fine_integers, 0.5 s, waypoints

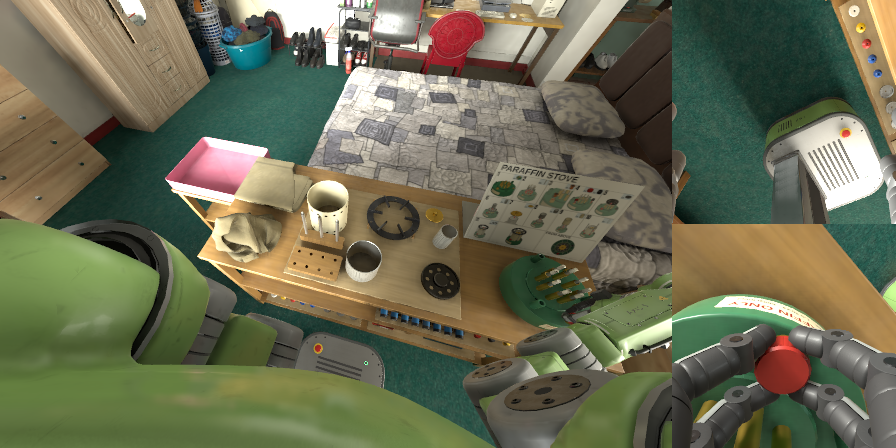R 385 -619 98, 0 0 -100, -72 70 0, 7, tips 19 -12 145, 18 11 145, -18 9 144, -18 -10 144. L 84 526 60, 0 0 -100, 87 -50 0, 126, tips 18 74 147, 18 -74 147, -18 -74 147, -18 74 147. Base. Camera 99 16 790, 51 14 -85, 26 -97 0
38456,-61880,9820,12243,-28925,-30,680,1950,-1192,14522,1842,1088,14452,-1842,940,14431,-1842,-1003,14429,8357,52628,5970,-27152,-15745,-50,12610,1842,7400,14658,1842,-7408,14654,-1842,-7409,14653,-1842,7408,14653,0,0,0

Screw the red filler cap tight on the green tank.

38437,-61890,10017,11217,-29357,86,0,1858,148,13910,1842,-772,13541,-1842,-861,13521,-1842,884,13435,8348,52653,5953,-27166,-15754,-45,12610,1842,7402,14656,1842,-7410,14652,-1842,-7410,14652,-1842,7410,14652,6,14,0
